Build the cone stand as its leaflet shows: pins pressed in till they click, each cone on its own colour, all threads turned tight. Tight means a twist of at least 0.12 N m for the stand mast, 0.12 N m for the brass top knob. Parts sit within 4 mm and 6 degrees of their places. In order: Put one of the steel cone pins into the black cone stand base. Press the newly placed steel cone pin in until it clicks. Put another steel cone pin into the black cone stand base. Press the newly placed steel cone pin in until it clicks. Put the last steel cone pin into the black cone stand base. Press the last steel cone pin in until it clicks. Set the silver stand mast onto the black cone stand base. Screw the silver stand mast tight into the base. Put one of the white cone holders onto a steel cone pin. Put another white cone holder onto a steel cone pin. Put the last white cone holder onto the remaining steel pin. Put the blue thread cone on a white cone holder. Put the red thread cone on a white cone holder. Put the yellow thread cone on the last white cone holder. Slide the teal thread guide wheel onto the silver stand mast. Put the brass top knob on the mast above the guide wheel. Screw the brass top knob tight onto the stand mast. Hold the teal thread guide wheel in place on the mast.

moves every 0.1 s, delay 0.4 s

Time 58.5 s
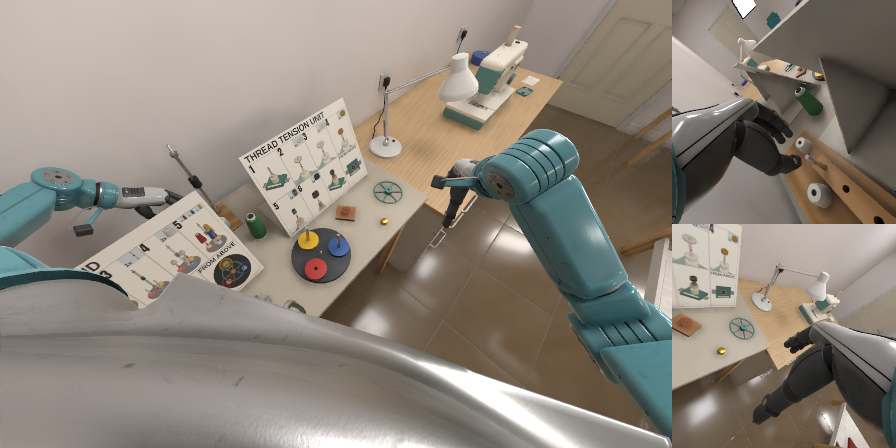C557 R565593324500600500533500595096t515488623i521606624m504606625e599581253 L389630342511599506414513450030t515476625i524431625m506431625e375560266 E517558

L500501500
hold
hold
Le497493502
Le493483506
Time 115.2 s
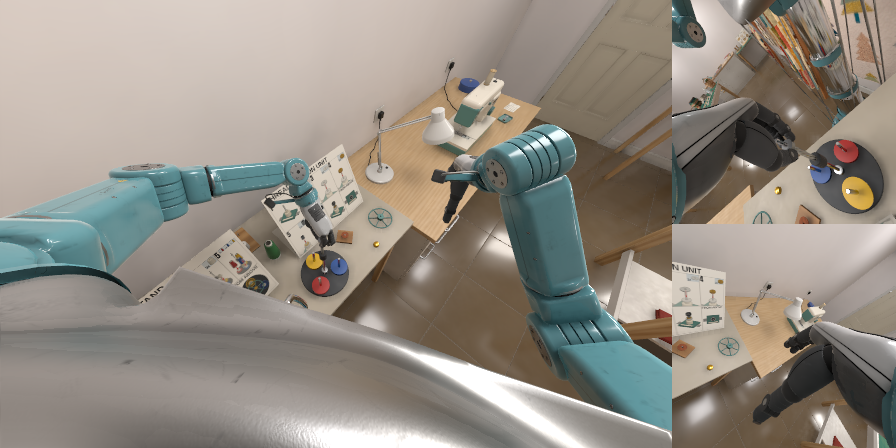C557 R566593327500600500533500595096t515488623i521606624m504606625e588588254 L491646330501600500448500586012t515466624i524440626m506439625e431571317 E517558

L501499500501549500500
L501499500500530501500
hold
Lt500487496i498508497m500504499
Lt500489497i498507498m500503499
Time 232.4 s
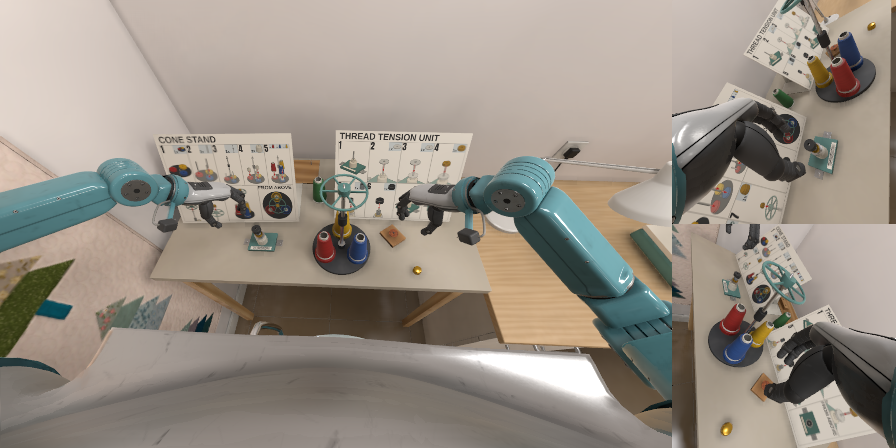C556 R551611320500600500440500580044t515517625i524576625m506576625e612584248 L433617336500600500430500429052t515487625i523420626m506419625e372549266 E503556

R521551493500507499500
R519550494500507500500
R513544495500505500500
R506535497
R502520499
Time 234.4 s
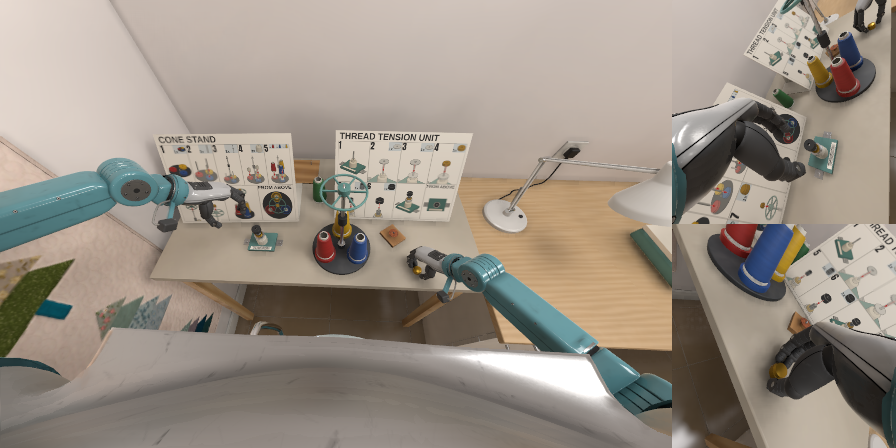C556 R567663314500600500456500590026t515526625i524568625m506566625e606592231 L433616336500600500430500429052t515487625i523420626m506419625e372549266 E503556

Ri500494500
Rt500506499i500499499m500496499
Rt501511497i499498498m500494498
Rt501508498i499499499m500496499
Rt501508498i499498499
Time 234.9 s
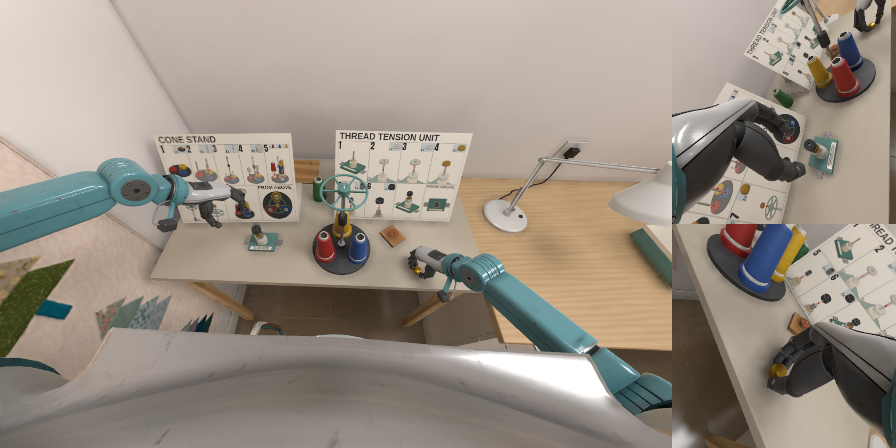C556 R567663314500600500456500590022t515527625i524563626m506565626e606592231 L433617336500600500430500429052t515487625i523420626m506419625e372549266 E503556

Rt500508498i499496499m500496499
hold
hold
R500488500500498500500
R500474500500494500500
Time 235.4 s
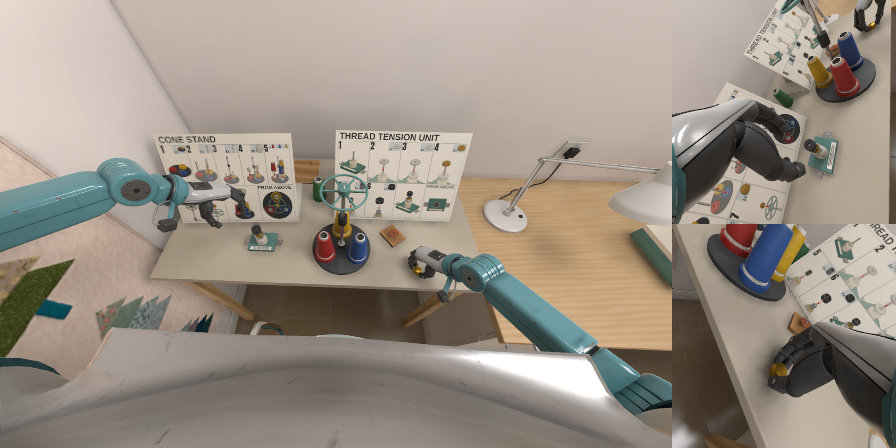C556 R567663314500600500456500590020t516529625i524564625m506564626e606592231 L433617336500600500430500429052t515487625i523420626m506419625e372549266 E503556

R499463502500491500500
R495458504500489500500
R489455510500486500500t500509498m500495498
R483454515500483500500t500510498i500495499m500494498
R480453517500482500500t500511497
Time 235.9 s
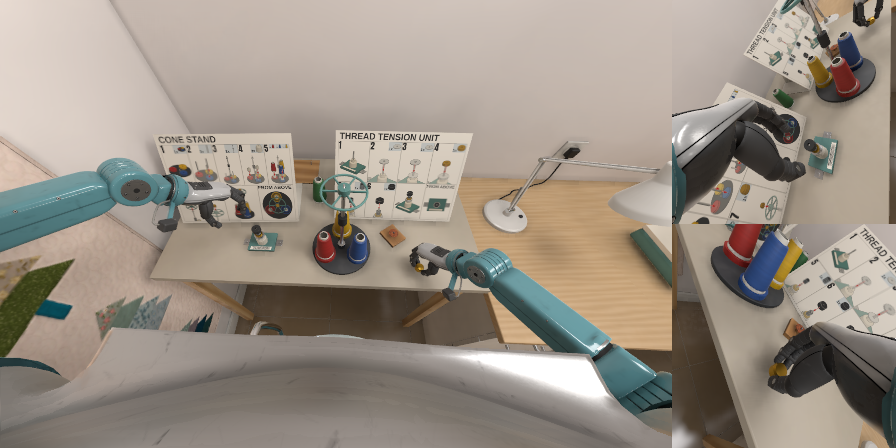C556 R567654314500600500449500586020t516530624i523564625m507564626e611588232 L433616336500600500430500429052t515487625i523420626m506419625e372549266 E503556

R480452518500482501500
R480452517499482501500
R480452517499482500500m499494497
R480453518500482500500
R480453518500482501500
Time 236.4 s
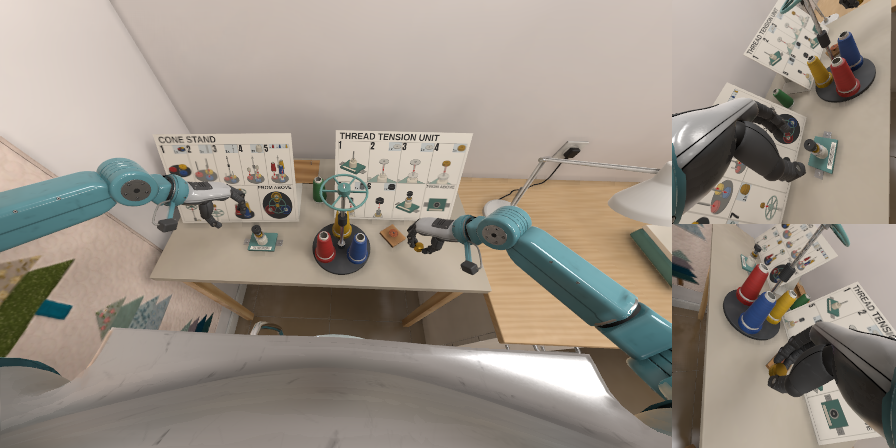C556 R559629322500600501426500567019t516530625i524563626m507564626e615580246 L433617336500600500430500429052t515487625i523420626m506419625e372549266 E503556

R479454517500482500500
R477455516500482500500
R472458514500482500500
R466462511500482500500
R460468507500482500500
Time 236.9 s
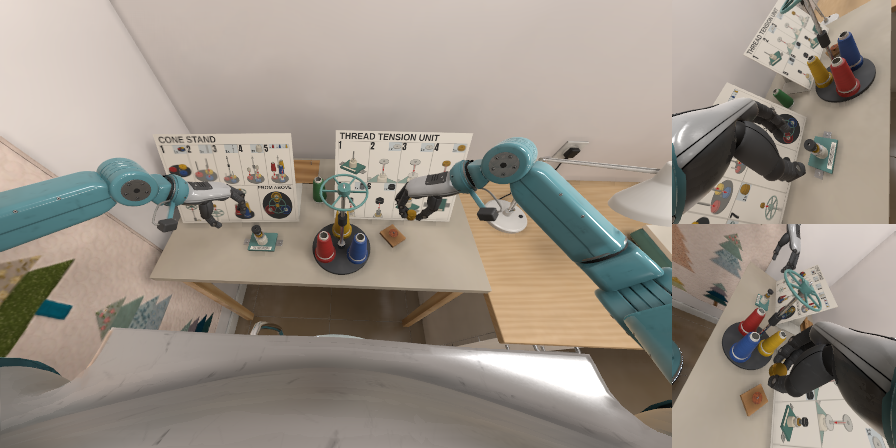C556 R548604331500600500408500539019t516530624i524563626m506564625e609574268 L433616336500600500430500429052t515487625i523420626m506419625e372549266 E503556

R455473504500482500500
R451479501500482500500
R450483499500483500500
R455489498500485500500
R462495498500488501500
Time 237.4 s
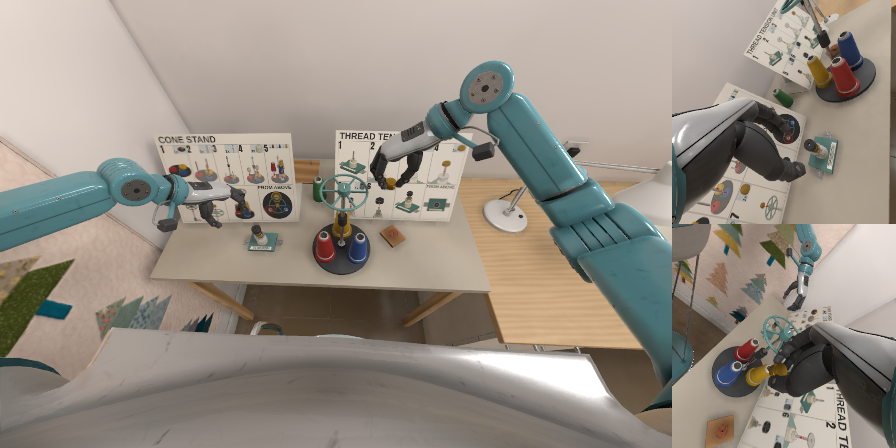C556 R529585337500600500400500506019t516530624i524563626m506564625e593565288 L433616336500600500430500429052t515487625i523420626m506419625e372549266 E503556

R478508499500493501500
R492516500
R500514500t500509498
R500506500t500507499i499496499m500496499
hold
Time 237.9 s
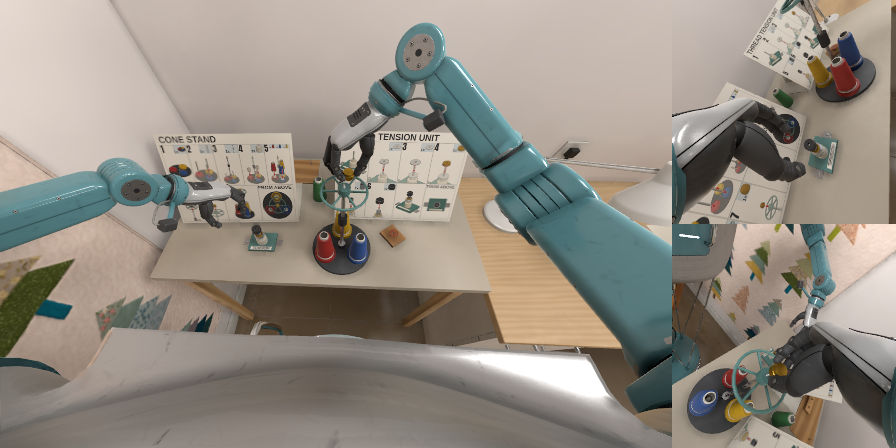C556 R508581337500600500402500481019t516530624i524563626m506564625e575560297 L433617336500600500430500429052t515487625i523420626m506419625e372549266 E503556

Rt500508498
hold
hold
R501500500
R501501500
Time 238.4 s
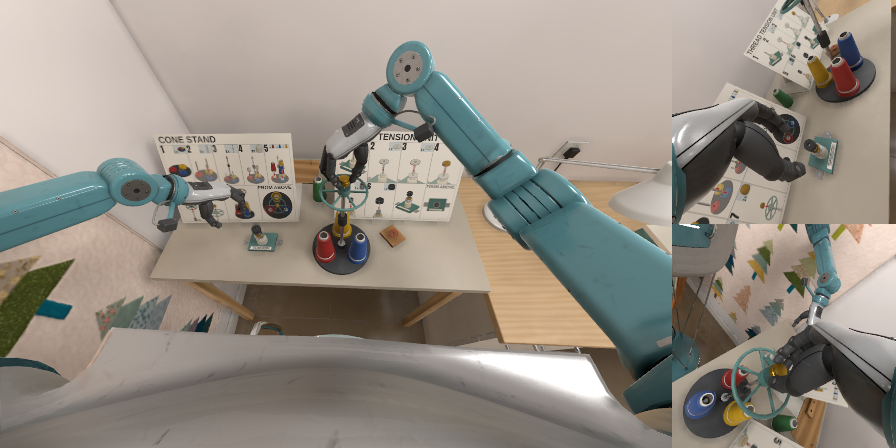C556 R508585337500600500402500481019t515529625i524563626m506564626e575562296 L433617336500600500430500429052t515487625i523420626m506419625e372549266 E503556

R501503500
R500505500
R500505500
R500505500
hold
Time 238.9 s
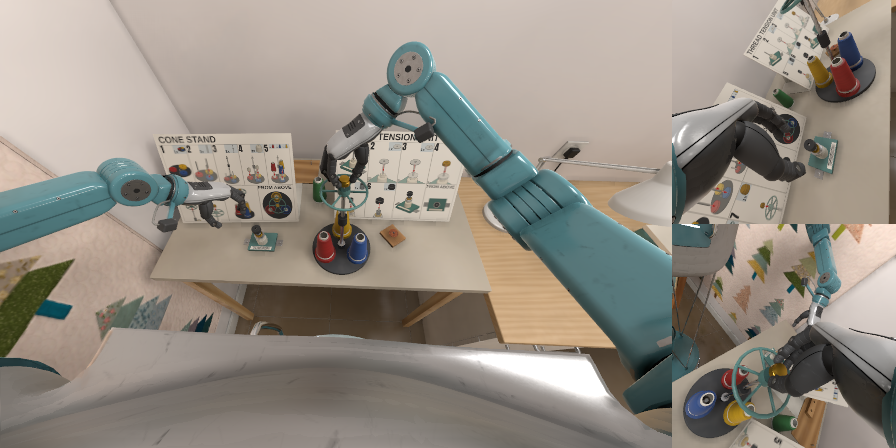C556 R508585337500600500402500481019t516530625i524563626m506564626e575562296 L433617336500600500430500429052t515487625i523420626m506419625e372549266 E503556

hold
R500500500t500510497i499495498m500495498
hold
R500500500
hold
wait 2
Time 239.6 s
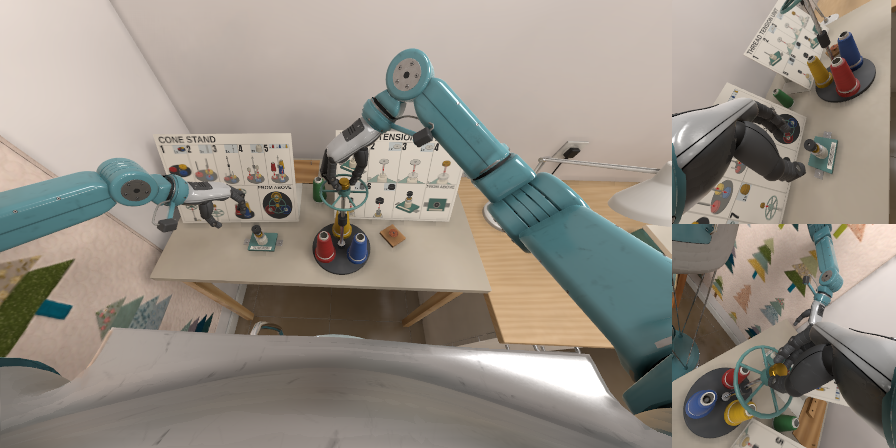C556 R508587337500600500402500481019t515530624i524563625m506564625e575563296 L433617336500600500430500429052t515487625i523420626m506419625e372549266 E503556

Rm500494498
R500500500500502500500t501511497
R500500500500514499500
R501501500500532499500i499495499
R501501500500544500500
R501500500500549501500t501512497i499494499
R500501500500550500500t501513496i499493498m500492497
R500501500500549500500t501515496i498492498
R500501500500549500500i498492497m500491496e486512497
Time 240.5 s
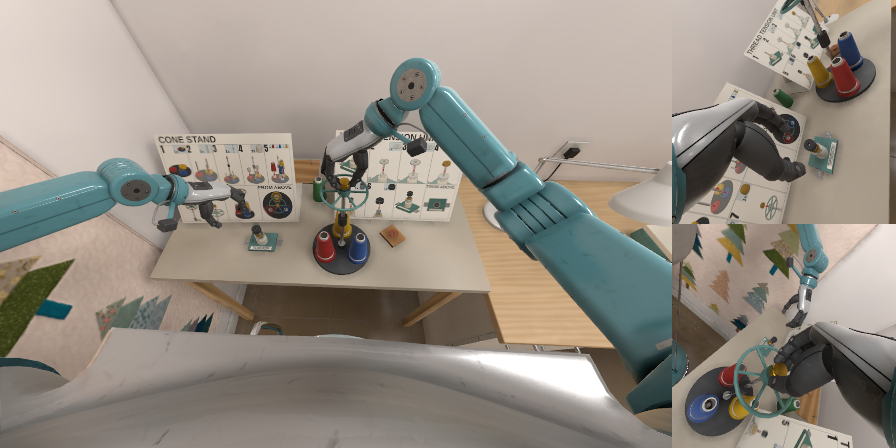C556 R508587337501600500402501521019t515530624i524563625m506564625e581567292 L433616336500600500430500429052t515487625i523420626m506419625e372549266 E503556

R500500500500550500500
R500500500500550500500e480494509
R500500500500549500500e484475518
R501501500500549500500e481465522
R501500500500548500500e476462521
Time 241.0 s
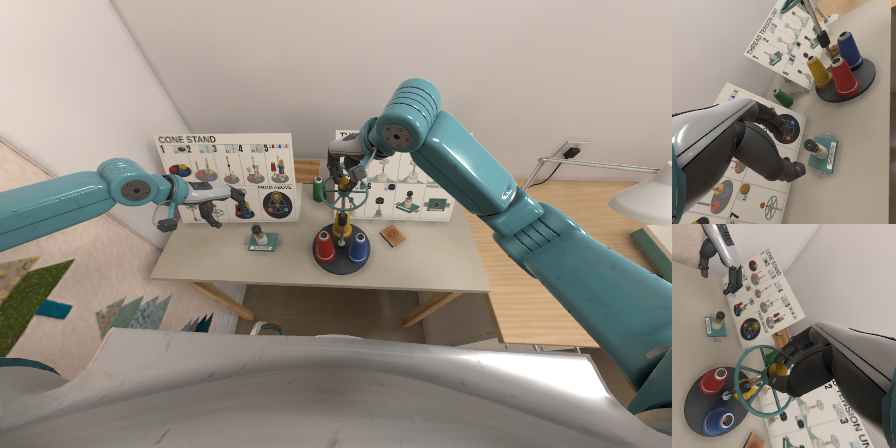C556 R508587337500600500457500590018t515530624i524563625m507563625e577573289 L433616336500600500430500429052t515487625i523420626m506419625e372549266 E503556

R499500500499547499500e474447522
R500501500499548500500e472433520
R502500500500550500500e468437512
R502500500500550500500e462451504
R501500500500550499500e460465498
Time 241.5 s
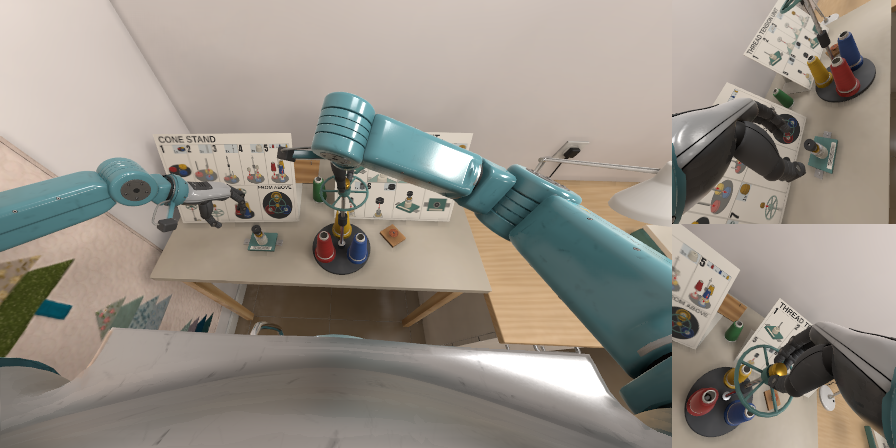C556 R507587337500600499543501590018t516530624i524563625m507563625e567554300 L433616336500600500430500429052t515487625i523420626m506419625e372549266 E503556

R501500500500550500500e461477495
R501500500500540500500e470486494
R501500500500521500500t501517495i499493498m499493498
hold
R501500499
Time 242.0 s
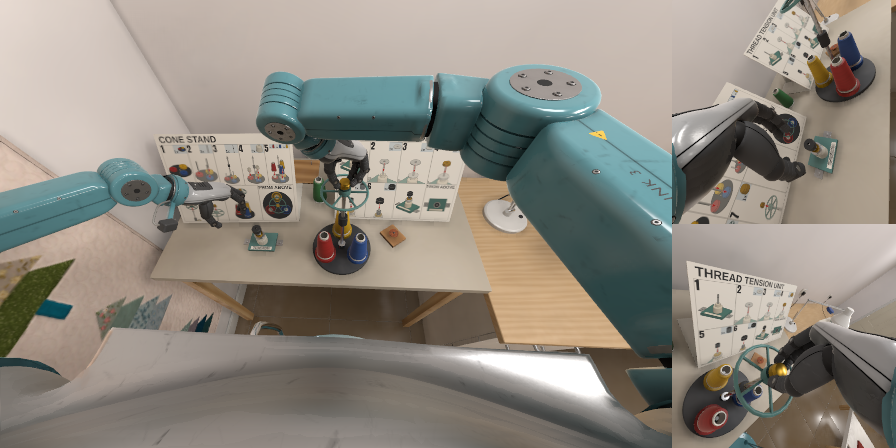C556 R508587337500600500598500520018t516529625i524562625m507563625e548530303 L433616336500600500430500429052t515487625i523420626m506419625e372549266 E503556

hold
R500500500500499501500t500509498i499496499m500496499
R500501499500497501500t500501500i500499500m500499500
R500501499500486500500t500499500i500501500m500501500
R500501499500467500500t500499500i500502500m500502500e523496504
R500501499499453500500t499498500i500502500m500503500e533499506
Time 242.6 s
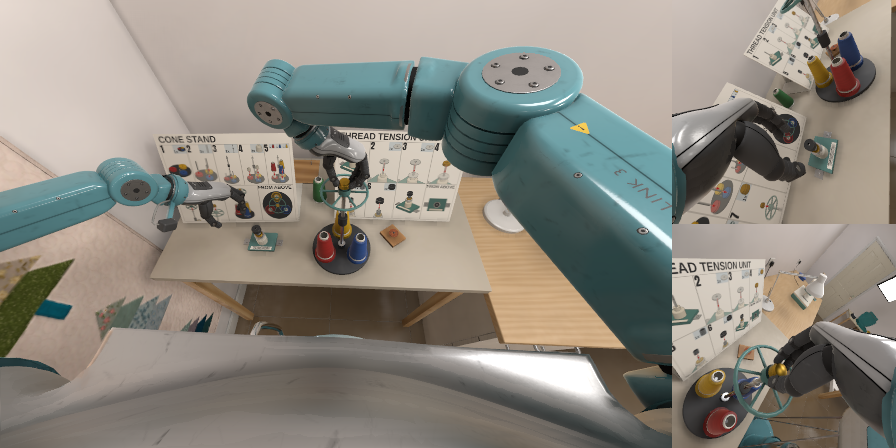C556 R508587337501600500600499501018t516529625i524562625m506562625e543529302 L433616336500600500430500429052t515487625i523420626m506419625e372549266 E503556

R500501499499447501500t500498500i500503500m500503500e541500505
R500500499500447501500t500497500i500503500m500503500
R500498499500447501500
R501501499500447500500t500499500i500501500
R501500500500447500500t499501499e547492494
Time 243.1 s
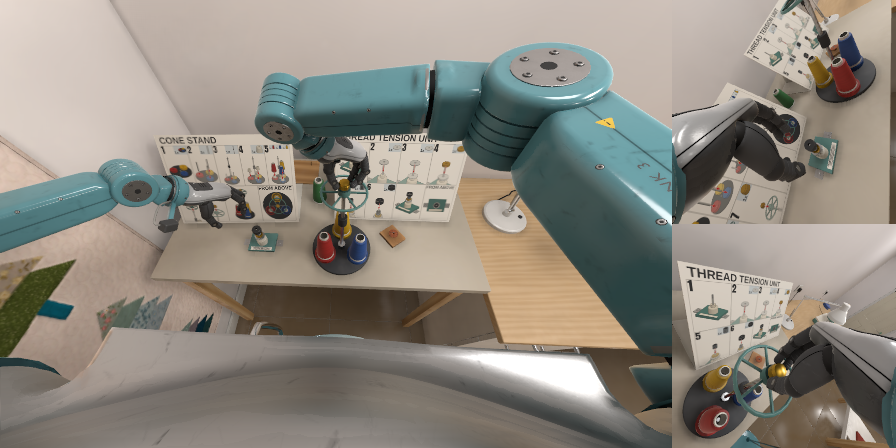C556 R508587337501600500586500551024t516526625i524565625m506565626e556528304 L433617336500600500430500429052t515487625i523420626m506419625e372549266 E503556

R501500500500447500500
R501500500499447501500
R501500500499449501500e539500488
R501500500499452501500
R501500501499456501500
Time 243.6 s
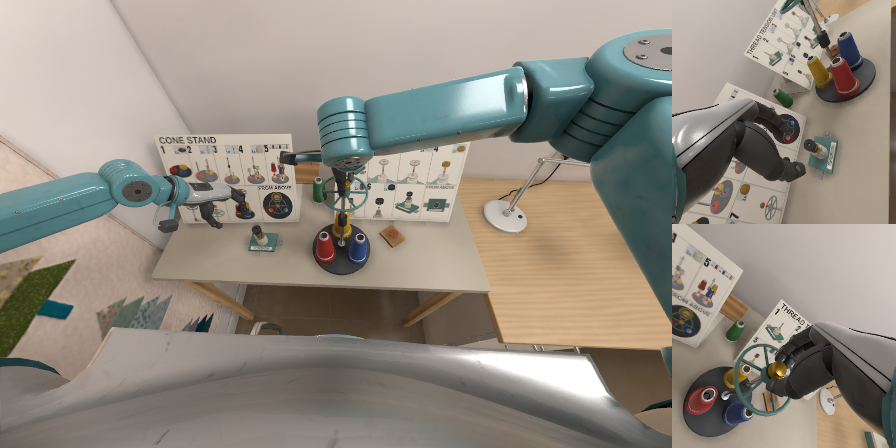C556 R508587337501600500504500600028t515525625i524567625m506567626e580524301 L433617336500600500430500429052t515487625i523420626m506419625e372549266 E503556

R500500502499460501500
R500500502500462501500
R500500501500462501500m501500499
R501500501500461500500e493516504
R500500501500460500500
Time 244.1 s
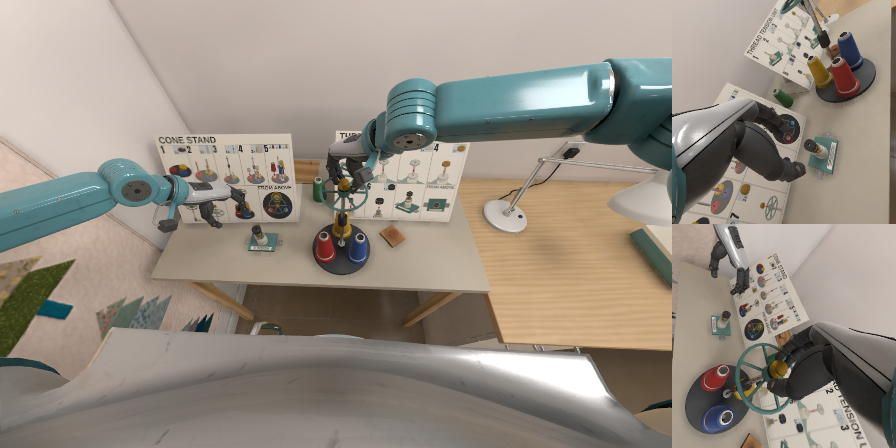C556 R509588337501600500425501566028t515526624i524568625m506568626e594525296 L433617336500600500430500429052t515487625i523420626m506419625e372549266 E503556

R499500501500456500500
R500500501500451500500m499499500
R500500501500448500500e452509512
R499500501500446500500
R499500501501447500500
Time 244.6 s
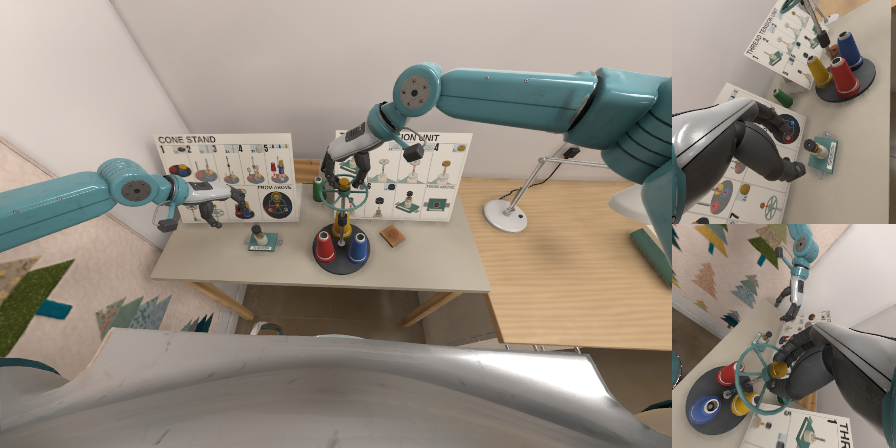C556 R509587337500600500400501509028t515526624i524568625m507568625e591531297 L433617336500600500430500429052t515487625i523420626m506419625e372549266 E503556

R499501501501448500500
R500500500501458499500
R500499499501478498500
hold
hold
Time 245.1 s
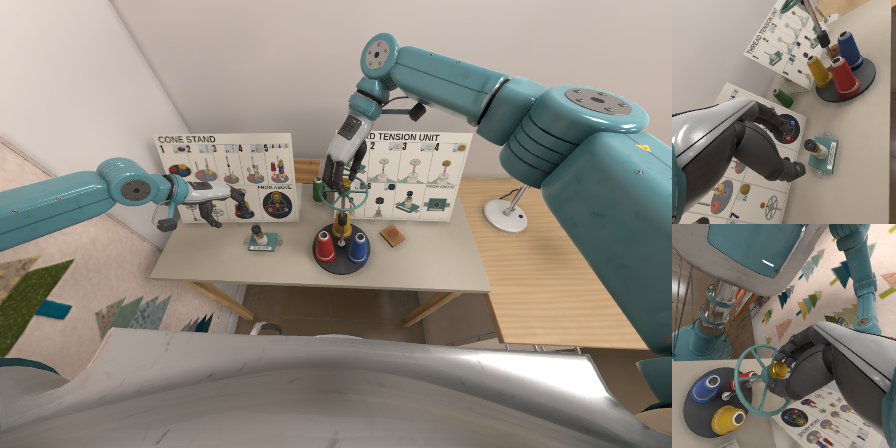C556 R508587338499600500434499424027t515526624i524567625m506568625e564537304 L433616336500600500430500429052t515487625i523420626m506419625e372549266 E503556

hold
hold
R499500501t500501500i500498500m501498500
R499500501500501500500t500504500i500495500m501496500
R499500501500503500500m500496500
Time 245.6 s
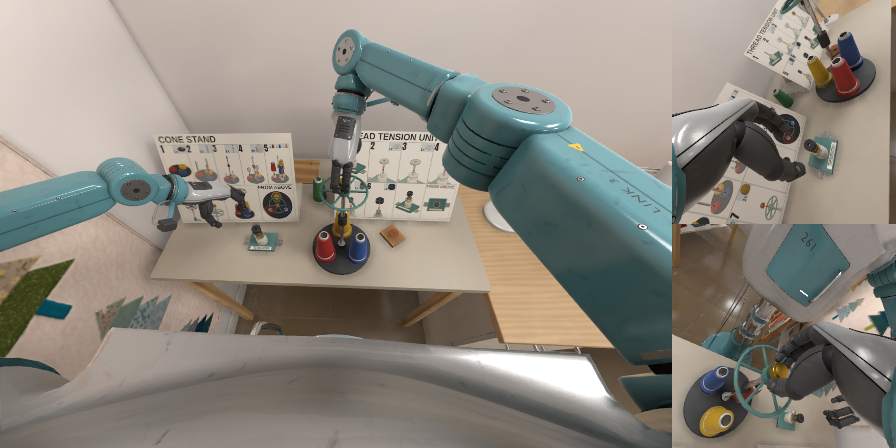C556 R508587337500600500468500405027t515526624i524567625m506567625e548536303 L433616336500600500430500429052t515487625i523420626m506419625e372549266 E503556

R499500500500504500500t500504500i500498500m500501500
R500500501500505500500t500504500i500501500
R501500501500507500500t500501500i499498500m500498500
R500500500500511500500t501506498i499494498m500494498e518498503
R500500500500525500500t501508498i499491498m500492498
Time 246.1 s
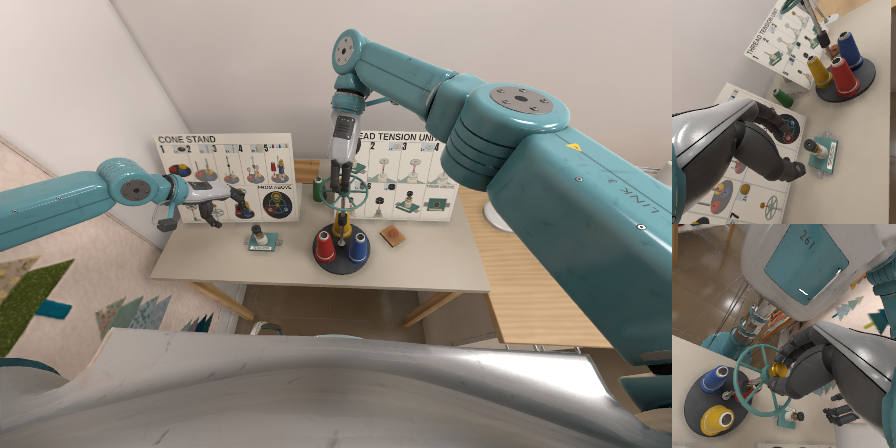C556 R508587338500600500465500406022t515529624i524565626m507565625e548536303 L433616336500600500430500429052t515487625i523420626m506419625e372549266 E503556

R501500500500542500500t501510497
R502500500500551501500t501511497i498492498e569501497
R502500500500552501500t502513496
R501500500500552501500t502513496i498492497m499494497
R501500500500552501500e547485486
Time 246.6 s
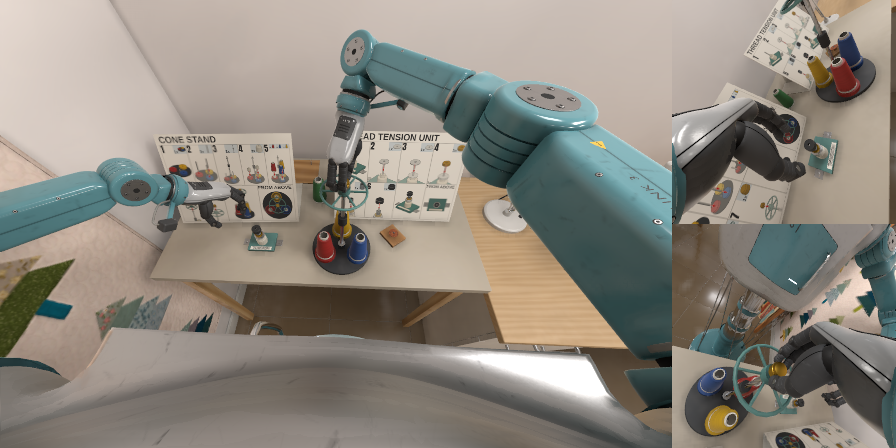C556 R508587338501600500439501421019t515530624i524564625m507564625e565537304 L433617337500600500430500429052t515487625i523420626m506419625e372549266 E503556

R501499500500548501500e533472488
R501499500500543501500
R500500500500539501500
R500500500500536501500
R500500499500534500500e500486498
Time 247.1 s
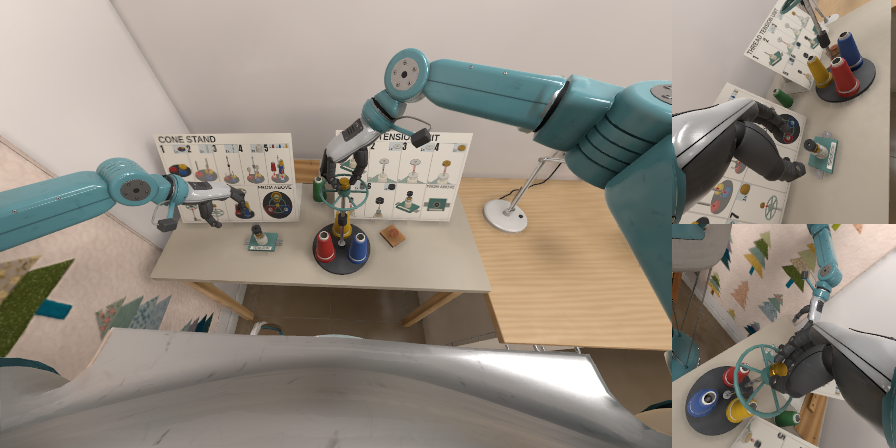C556 R508587337501600500400501503018t515531624i524564625m506564625e590529298 L433616336500600500430500429052t515487625i523420626m506419625e372549266 E503556

R500500499500535499500e499509502
R500500500500542500500
R500500500501549500500
R499499500501552500500
R499499500500553500500
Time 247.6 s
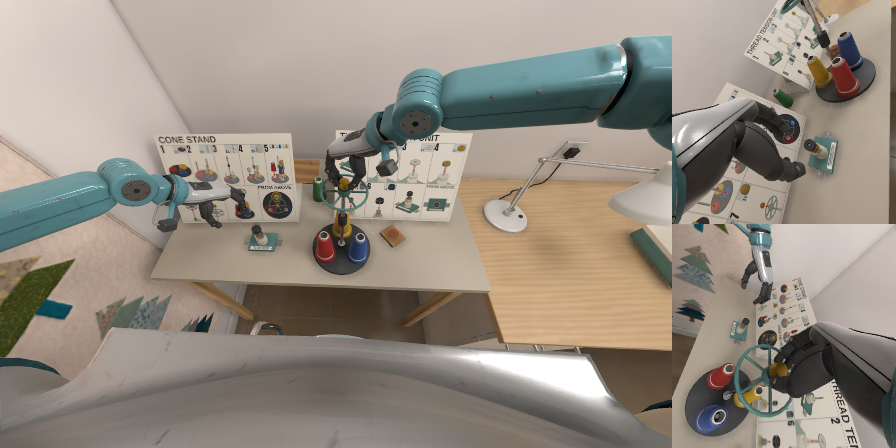C556 R508588337501600499424501566018t514531624i524564625m506564624e592522296 L433617336500600500430500429052t515487625i523420626m506419625e372549266 E503556

R499500500500553500500
R499500500500552499500e452500509
R499499500500552499500e451499505
R499499501500552499500
R499499501500552500500
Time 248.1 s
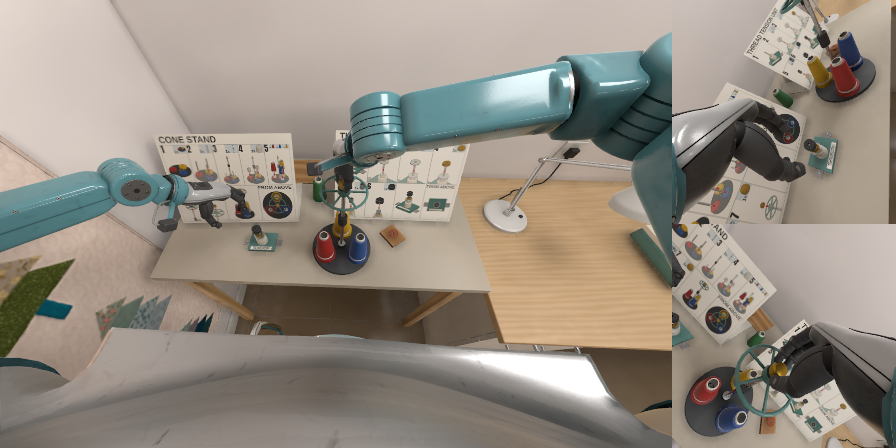C556 R508587337500600500495500600018t515531624i524564625m506564624e581524301 L433617336500600500430500429052t515487625i523420626m506419625e372549266 E503556

R500499501501552500500
R500499500500552499500e461510495
R499499500500547499500e463498493
R499499500501528500500
R500499500501509500500
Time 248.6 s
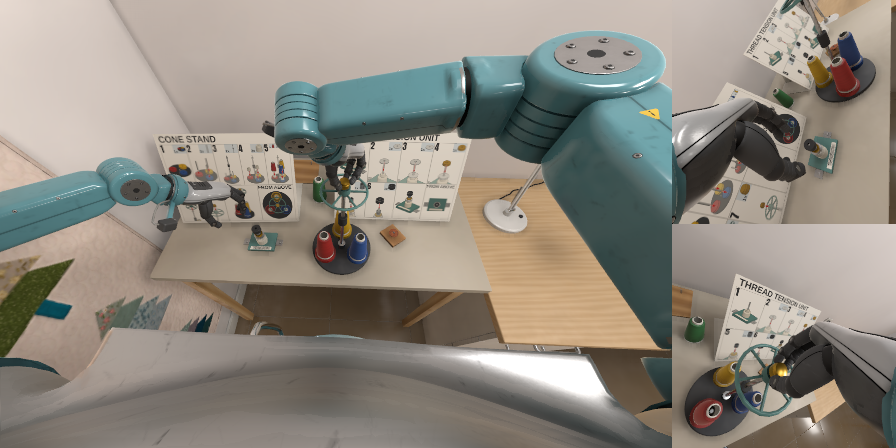C556 R507587337499600500579501561018t514531624i524563625m506564624e557527304 L433616336500600500430500429052t515487625i523420626m506419625e372549266 E503556

R500499500500501500500
hold
hold
hold
hold
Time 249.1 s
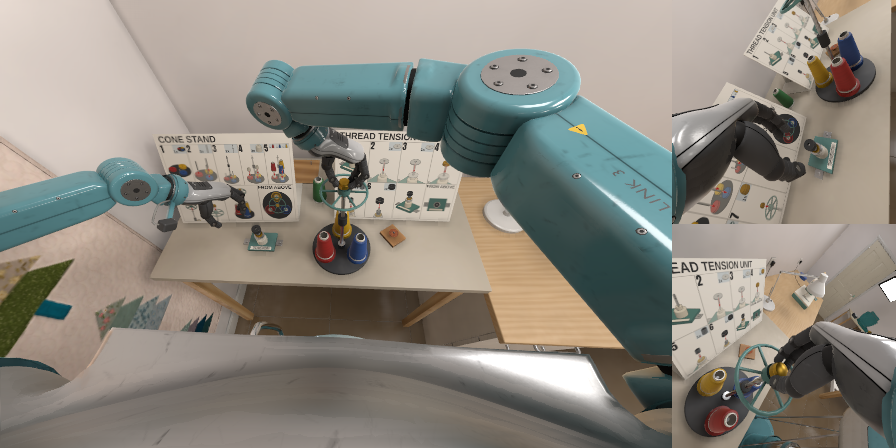C556 R507587337500600500600500502018t514531624i524563625m506564624e543529302 L433616336500600500430500429052t515487625i523420626m506419625e372549266 E503556

hold
R500498500
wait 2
R500499500500498500500t503509498i499494499m500496499
R500499500500493500500t501503500i500498500m500499500
R500499500500476500500t500499500i500501500m500501500
R500500500500458500500t499499500m500501500e530493505
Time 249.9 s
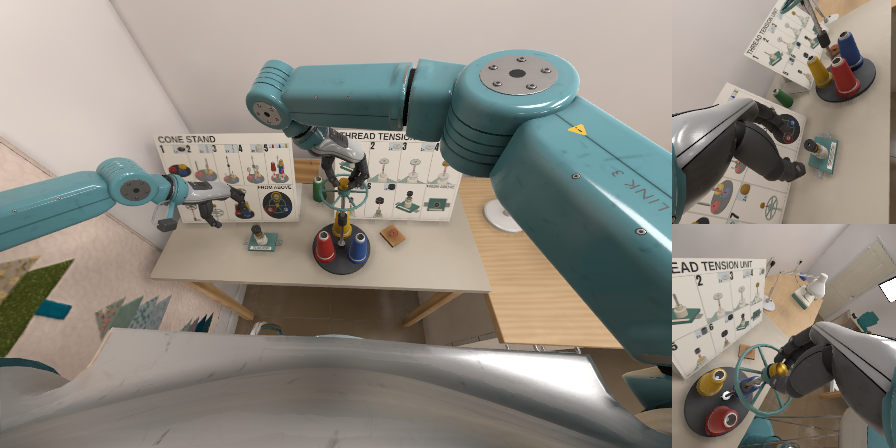C556 R507587337500600500600500502018t514531624i524563625m506564624e543529302 L433616336500600500430500429052t515487625i523420626m506419625e372549266 E503556

R500500499500449500500t499498499i500502499m500502499e538501506
R501500499500447500500
R501501499499447500500
R501500499499447500500
R501500499500447501500m500499500e548490495
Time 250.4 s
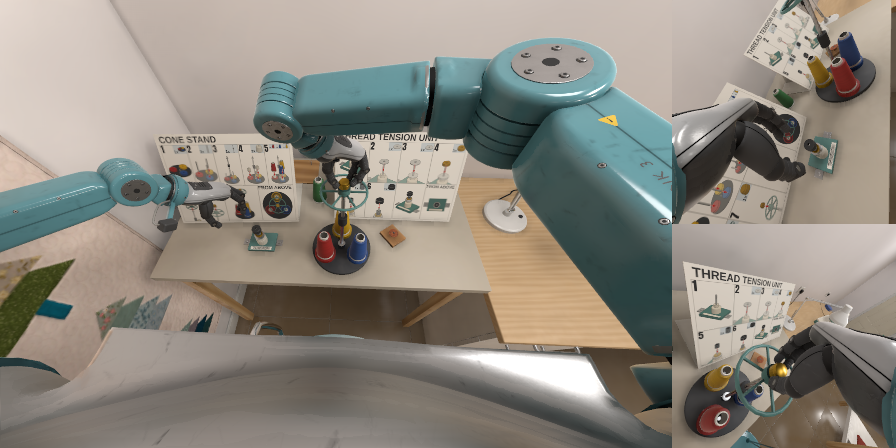C556 R507587337500600500585500553022t515529624i524565625m506566625e554528304 L433617337500600500430500429052t515487625i523420626m506419625e372549266 E503556

R501500499500447501500
R501500500499447500500t501499501i500501501m500500501
R501501500499448500500
R501501501499451501500e533500489
R501501501499454501500
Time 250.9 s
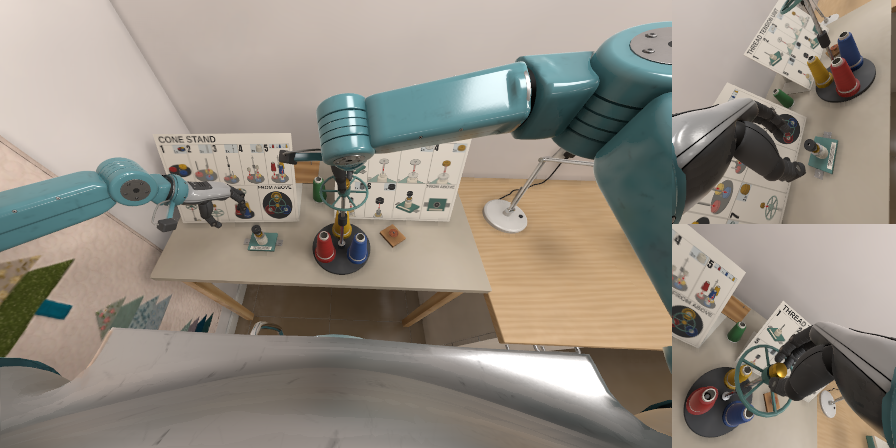C556 R507587337500600501502499600024t514528623i524566625m506566624e578524301 L433616336500600500430500429052t515487625i523420626m506419625e372549266 E503556

R501500501499458501500
R501500501499461501500
R500499502500463501500
R500500502500462501500e494516504
R500500501500460500500t500499500
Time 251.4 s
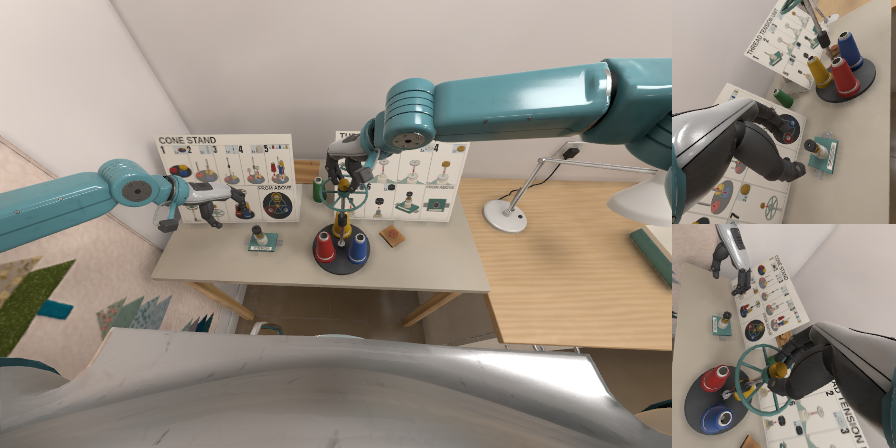C556 R508588337501600500429501570026t515527624i524567626m506567625e592524297 L433617337500600500430500429052t515487625i523420626m506419625e372549266 E503556

R499500501500458500500m500501500
R499500501500453500500
R500501501500449500500e456512512
R499500501500447500500
R499500501501447500500
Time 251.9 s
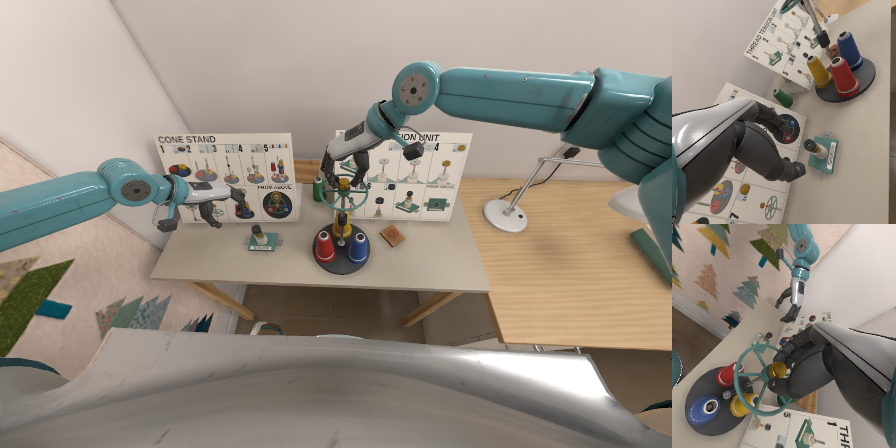C556 R508587338500600500400500499026t515526624i524567626m506567625e589533298 L433616336500600500430500429052t515487625i523420626m506419625e372549266 E503556

R499501500501449499500
R499500500501453499500
R499499500501469499500
R500499500501487498500
hold
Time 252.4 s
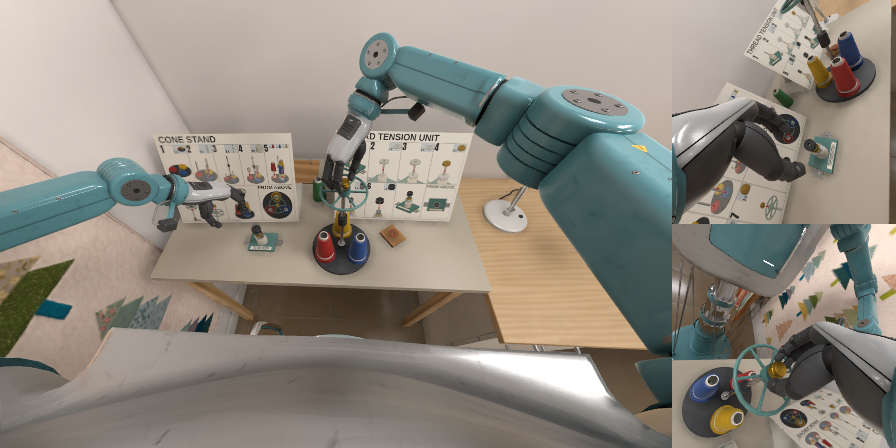C556 R508587338499600500442499418027t515526624i524568626m506568625e560537304 L433616336500600500430500429052t515487625i523420626m506419625e372549266 E503556

hold
hold
hold
hold
R500501501
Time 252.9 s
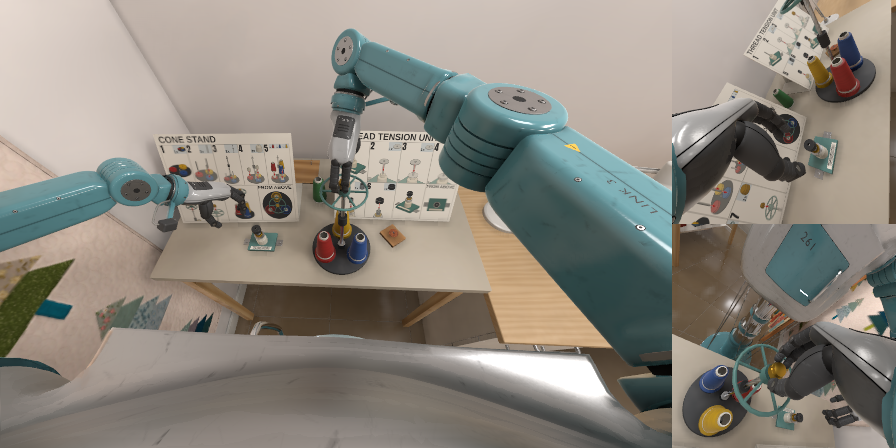C556 R508587338500600500468500405027t515526624i524568626m506568625e546536303 L433616336500600500430500429052t515487625i523420626m506419625e372549266 E503556

hold
R500501500
hold
hold
Rt500504500i500494500m501496500
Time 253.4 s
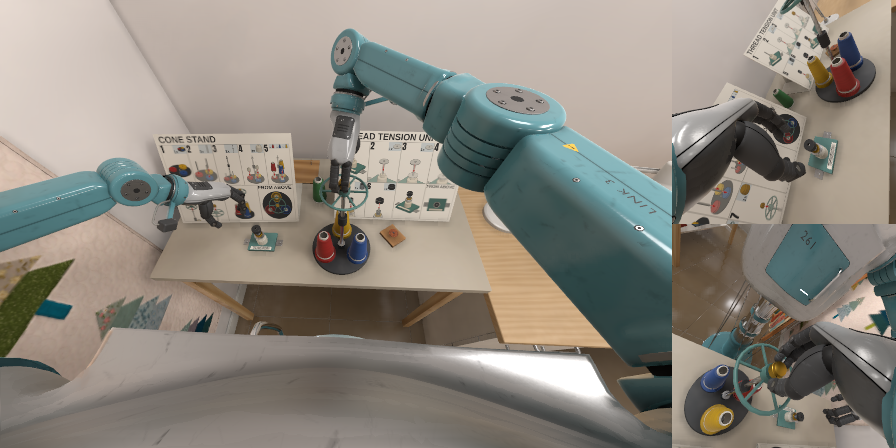C556 R508587338500600500467500405027t515526624i524568626m506568625e546536302 L433616336500600500430500429052t515487625i523420626m506419625e372549266 E503556

R501500499500502500500m501495500
R502500499500505500500t500504500i499496499m500495500
R502500500500508500500t500504500i499500499m500499500
R501500500500516500500t501503499i499495499m500498499e526498504
R501500500500533500500t502509498i499492499m500495498
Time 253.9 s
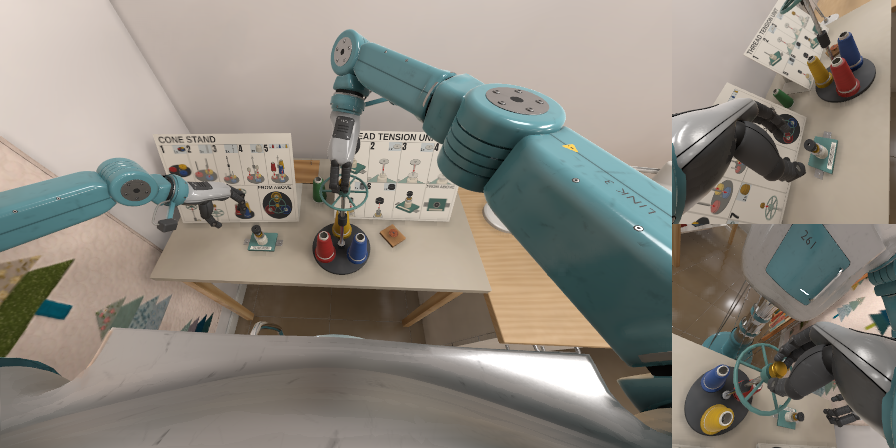C556 R508587338500600500466500406022t515528624i525565626m507565625e547536303 L433616336500600500430500429052t515487625i523420626m506419625e372549266 E503556

R502500500500546501500t502514496i499489498m499492497
R502500500500552501500m499492497e567501494
R502500500500553501500t502515496i498490497m499491497
R501500500500553501500t503514496m500491497
R501500500500551501500e542483487
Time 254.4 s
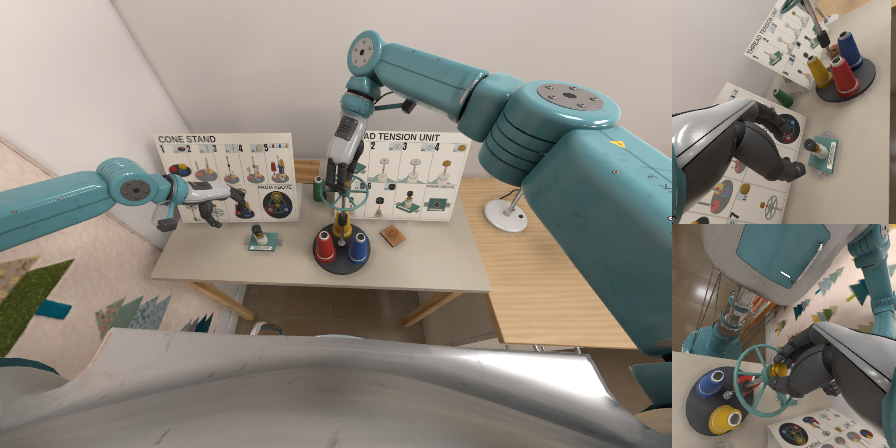C556 R508587337501600501429501430019t514530624i524563626m507564625e567536303 L433616336500600500430500429052t515487625i523420626m506419625e372549266 E503556

R502500500500545501500e529472489
R502500499500539501500
R502500499500536501500e507468494
R502500499500535501500e501473496
R501501499500534500500e500493499
